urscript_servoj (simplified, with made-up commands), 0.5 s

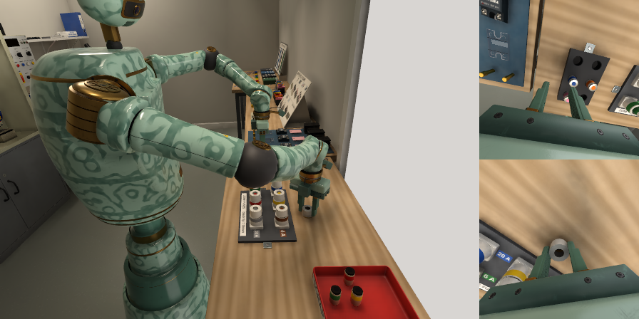R joints 72 20 -90 65 100 -89 -148, 535 -141 26, 0 0 -100, 66 -75 0, 33. L joints 101 37 -123 94 -105 72 -158, 483 224 105, 0 0 -100, -21 -98 0, 38. Torso joints 403. Base. Camera 234 -763 563, 13 88 -46, 98 -18 -6
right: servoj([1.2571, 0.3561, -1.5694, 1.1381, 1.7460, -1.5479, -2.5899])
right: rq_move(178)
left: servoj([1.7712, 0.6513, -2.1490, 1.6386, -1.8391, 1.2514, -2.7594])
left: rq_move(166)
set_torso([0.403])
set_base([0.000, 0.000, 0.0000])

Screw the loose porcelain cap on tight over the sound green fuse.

right: servoj([1.3916, 0.4241, -1.5804, 1.3312, 1.8795, -1.6820, -2.4375])
right: rq_move(255)
left: servoj([1.7723, 0.6525, -2.1491, 1.6401, -1.8392, 1.2517, -2.7595])
set_base([0.000, 0.000, -0.0001])
